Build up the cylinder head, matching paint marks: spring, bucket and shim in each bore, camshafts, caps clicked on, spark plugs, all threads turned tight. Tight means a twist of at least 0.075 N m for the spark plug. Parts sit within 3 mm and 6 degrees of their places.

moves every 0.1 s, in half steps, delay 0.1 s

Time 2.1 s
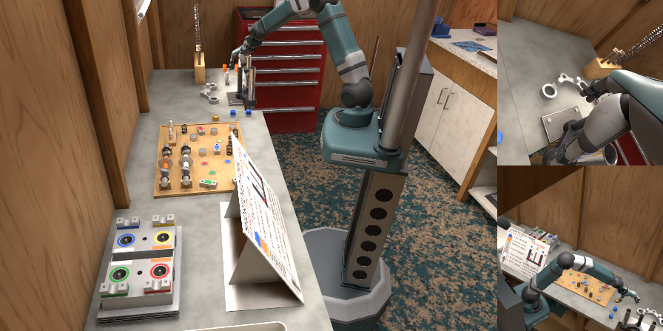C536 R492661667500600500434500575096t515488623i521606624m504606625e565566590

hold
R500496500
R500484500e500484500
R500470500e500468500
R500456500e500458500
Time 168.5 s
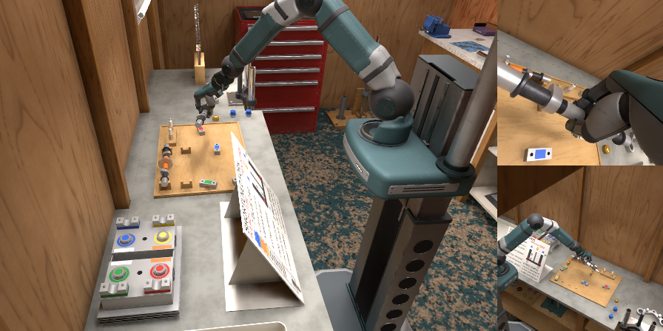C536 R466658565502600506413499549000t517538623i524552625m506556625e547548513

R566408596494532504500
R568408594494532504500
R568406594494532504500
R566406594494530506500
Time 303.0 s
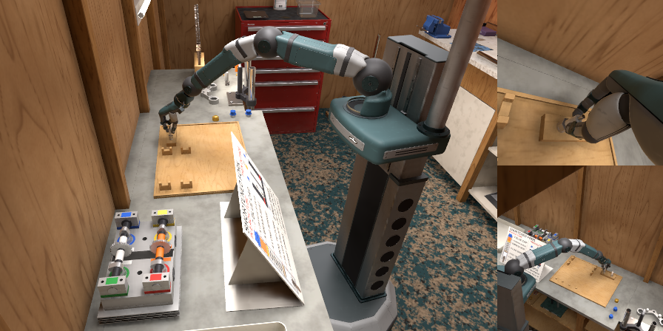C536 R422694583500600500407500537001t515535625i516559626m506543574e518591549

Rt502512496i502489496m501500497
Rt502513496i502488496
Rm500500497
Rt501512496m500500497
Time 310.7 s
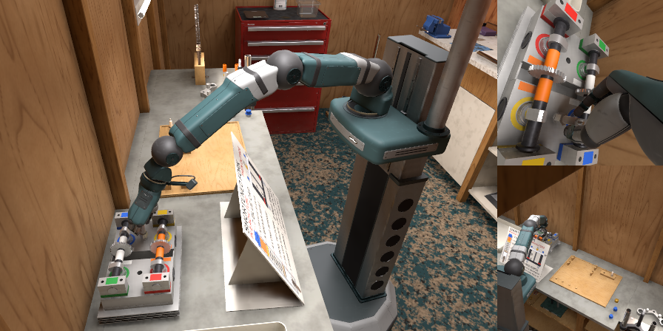C536 R432678429471587539470530409009t515529624i515564625m507543571e524590476

R506502501548406498500m499500502
R506502505542404498500m500500502
R507502507538404499500m500501502
R507506509534402499500
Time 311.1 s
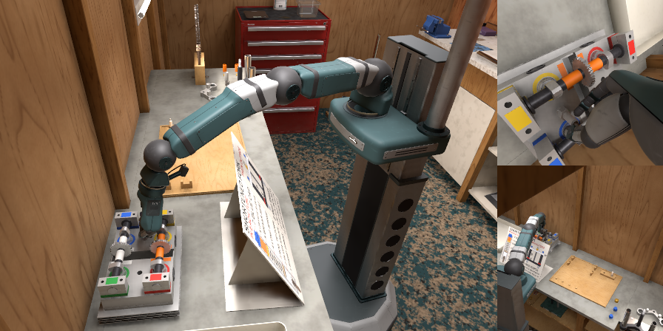C536 R433678429443574536531559426009t515529624i515564625m506543573e524597474

R503508508530406497500t500504500i501495500
R501508506518440498500t500499500
Ri500494500
Rt499505499i500497499
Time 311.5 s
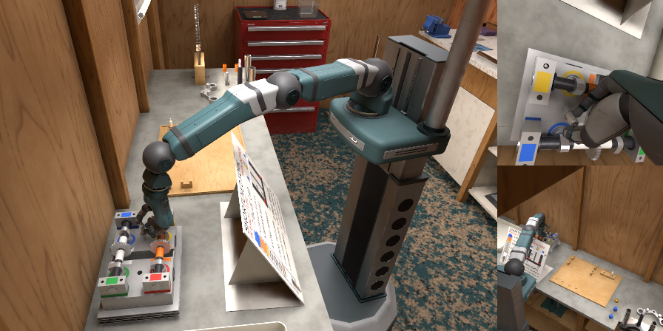C536 R433679429430570514562569463010t516527625i516561626m506544574e523599474

Rt500513497i501492497m500500497
Rt501520495i502487495
Rt501520494i503485494m500500497
Rm500500497
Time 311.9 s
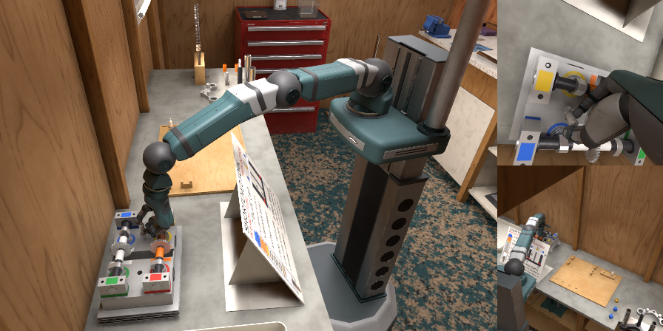C536 R433679429430570514562569463008t516529624i516559625m506544572e523599474

Rt500518495m500500497
Rm500500497
Rm500500497
R498502502498506500500
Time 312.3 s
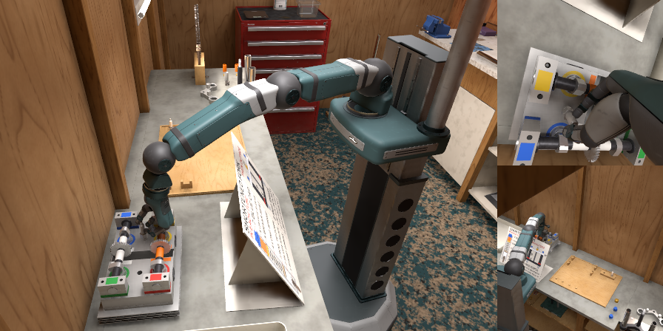C536 R433679429430570514562569463008t517529625i516559625m506544568e523599474

R496502498486546501500i502486495m500500497
R495500493472588501500
R493500493464606501500t502518494m500500497
R490498495460610498500
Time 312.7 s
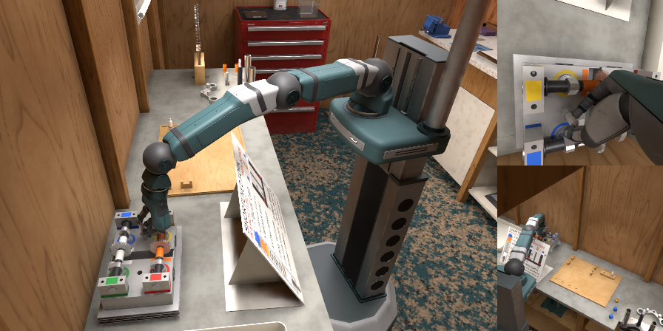C536 R433679429440573532539562432007t514529624i516558625m506544565e523599474

R488498497458610494500
R488498499457610490500t505517495m500501499
R488496501457608488500i502486495m500501499
R488494505457608486500
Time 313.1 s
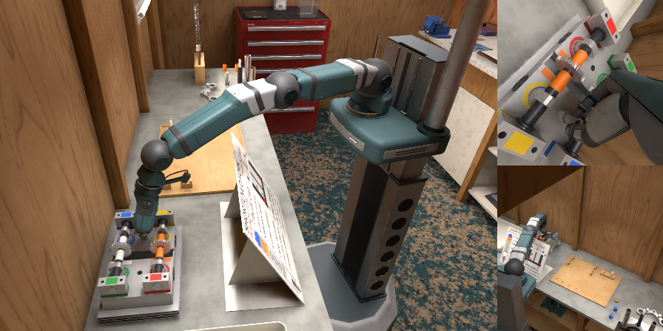C536 R432679429477587543474537411002t515534623i516558625m506545563e522600476

R487496507457608482500i502486495
R489498509460608478500i502485494
R489498511462608476500
R491498513464608475500
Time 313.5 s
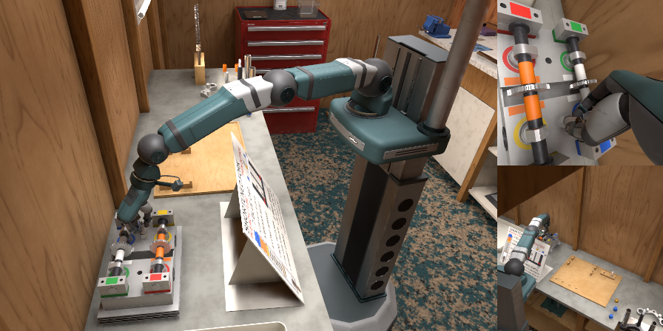C536 R431679429517597516418523447001t516535623i516558625m506545563e520600479

R495500514466608473500
R497502514469608471500
R501502514470610471500
R505502514475610470500
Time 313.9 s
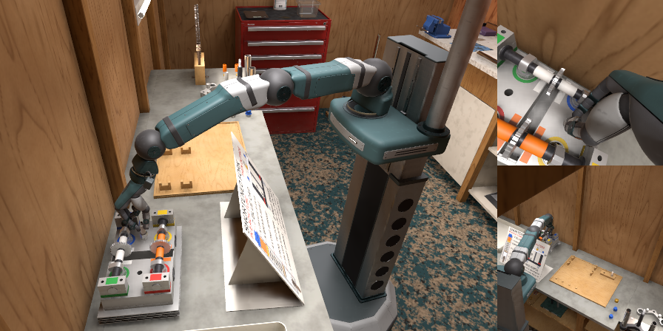C536 R431680430531591472408536514002t517534623i516558625m506545563e519599481

R507502513479610468500
R511502509483612468500
R513500507485614470500
R516500501488614473500
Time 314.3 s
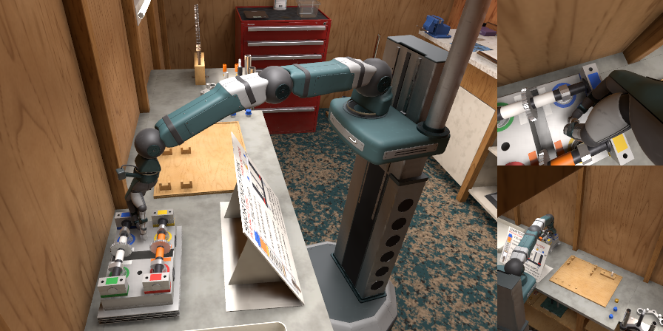C536 R431680431511578439454559567006t516530625i516557624m506545563e519598482

R518500498490614477500t502519494i502487496
R519500494492614481500
R519500490491616487500
R515500487493600493500t502515496i502490497
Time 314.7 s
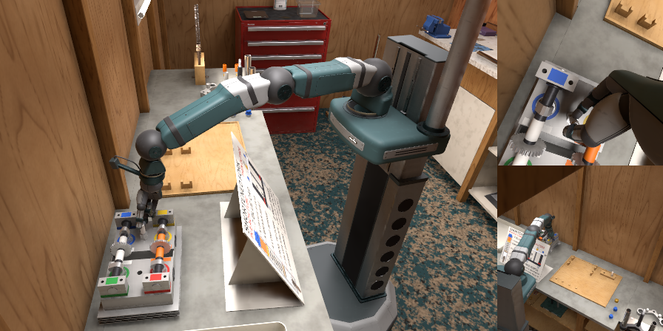C536 R432680431469575441526566570007t516529625i516557625m506545563e521598479

R507496493498520500500t500505499i500496499
R496492498506434505500t499498500i500501500
R490492501507392511500t498496500i499503500
R488494499507382517500
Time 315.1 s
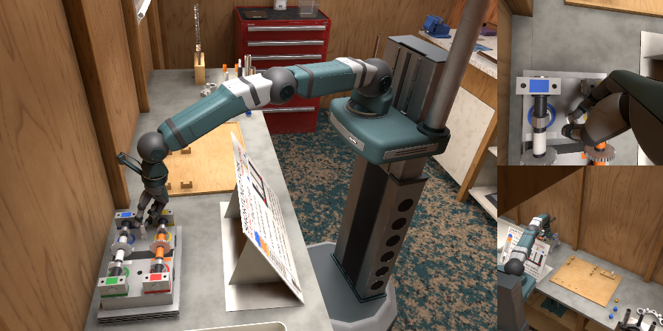C536 R432679431471575441525566571009t518528625i516560626m506545563e520598480

R488498497508384521500t499498500i500500499
R488498497510386525500t499500500
R488498495512388527500
R493496491515388530500t500501500
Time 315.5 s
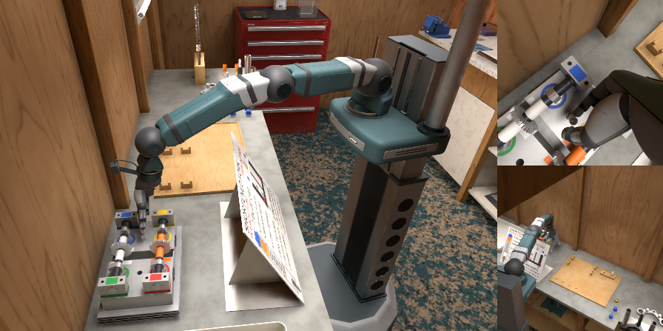C536 R431678431513579439452558566013t516526625i515562625m506545563e519598482

R495498489519388530500
R497496488523390532500
R499496488525390530500
R501496486530392529500
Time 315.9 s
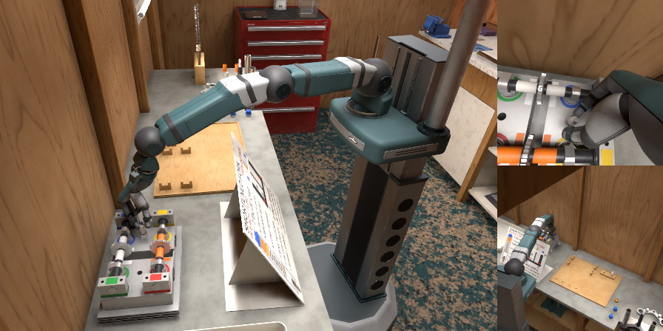C536 R431678430531591473407535511012t516527625i515561625m506545563e519598481

R505498486533392529500t500501500i500502500m500498503
R507500489536392527500t500502499m500499503
R509500489538392526500m500499507
R511502489540392524500t499502500
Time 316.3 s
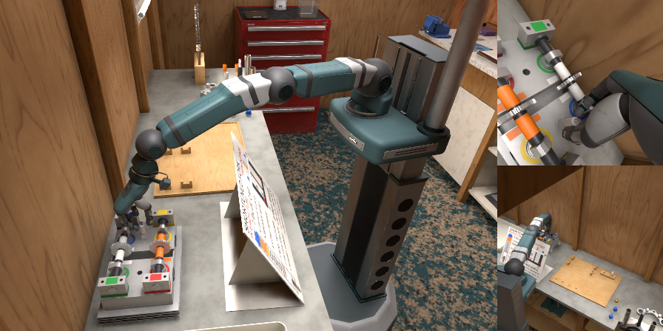C536 R431678429515597518419522445010t516528624i516563625m507544565e521599478

R511504491540392520500i500501500
R512504495543394518500m500500502
R512504499543392514500m500500502
R512502501543392510500m500500502
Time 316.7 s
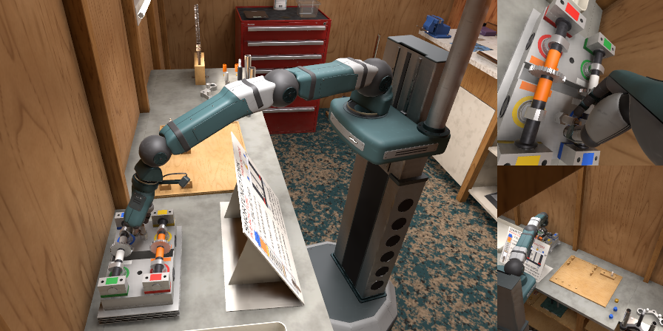C536 R432678429475587543477537410009t515529625i516564625m507543571e523598475

R510504503542392506500m500500502
R510504505540390504500t500506500i500497501m500500503
R507508509538388501500
R505510511534396499500t500501500i500495500
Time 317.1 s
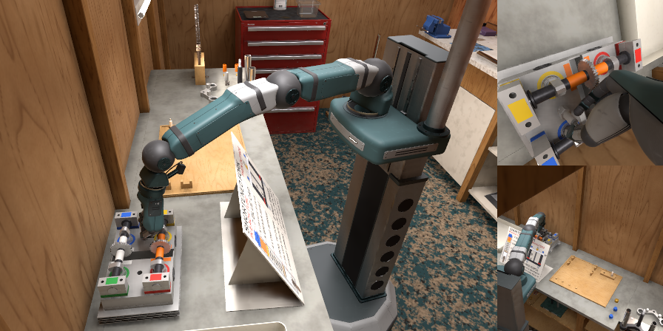C536 R433678429439573531541563434008t515531625i516563626m507543574e524598474

R501508506520434498500i500495499
Rt499510497i501493498m500500499
Rt499519494i502488496m500500497
Rt500524492i503484494
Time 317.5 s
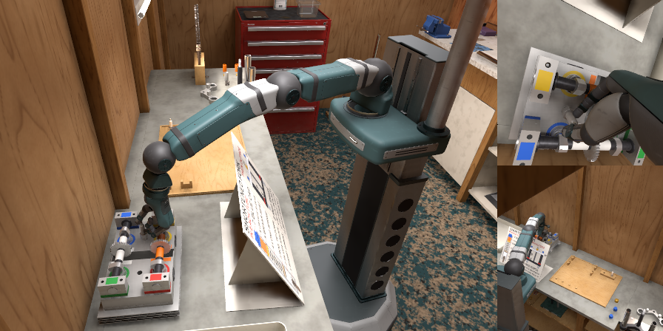C536 R433679429430570514562569463007t517529625i516560625m507543574e523599474

R500504500498508500500m500500497
R498504498486546501500t499521493m500500497
R495502493472588501500m500500497
R493502493464608499500m500500497
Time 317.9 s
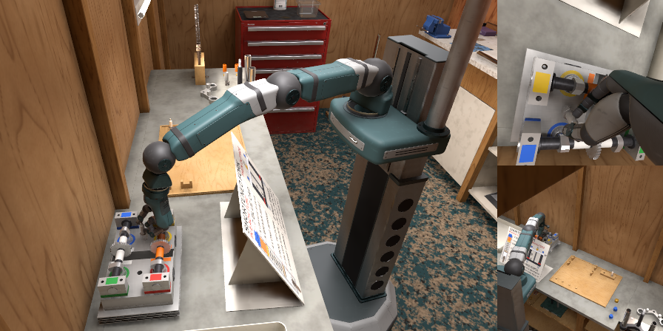C536 R433679429434571524552566446006t516530625i516559625m507544570e523599474

R490500495460612496500
R488498497458612494500t504521494i502486495m500500497
R488498499457612492500
R488498501455612488500t507520494m500500497
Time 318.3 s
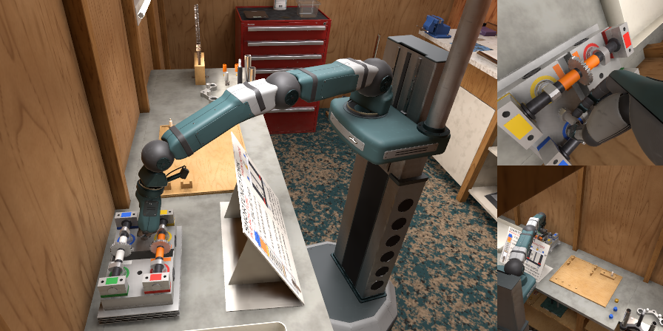C536 R432679429466583544492544411002t512533624i516559625m507544567e523599475

R488498503457610486500
R488498505457608484500t507517494i502485494m500501498
R487498507458608480500
R489500509460608476500
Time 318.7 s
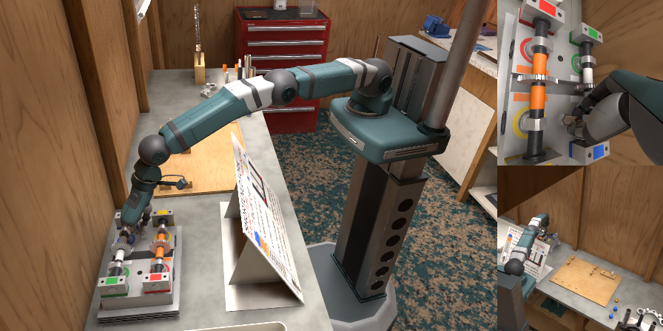C536 R432679429507596526429523433000t513536624i516559625m507544564e521598478

R491502511462608474500
R493502511464608473500
R495504514469610469500
R499504514471610467500
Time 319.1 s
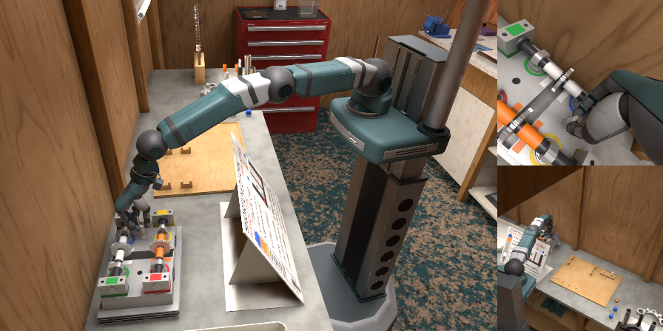C536 R431679430530594482405530497001t515536624i516559625m507545564e519599481

R501504512475610470500t505513496i502488496m500501499
R505504511479610470500t504509498i501493498
R507502509483612470500t505511497i501492498
R512502505485614470500t505515495i501490497
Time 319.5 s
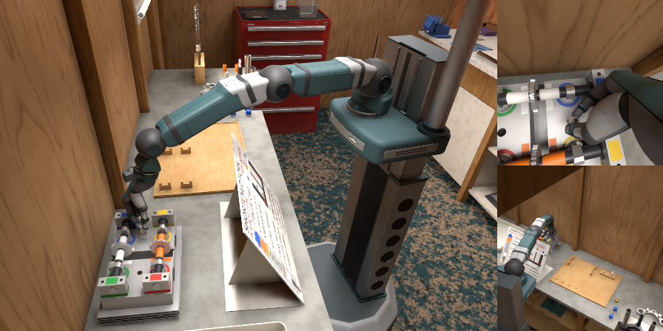C536 R431679431519581444438554557004t515532625i516559625m507546563e519598482

R514502501488614473500t505518494i501489496
R514502497490614477500t505520493i501488495
R515502493492614481500t505522493
R515500491491616487500i502487496
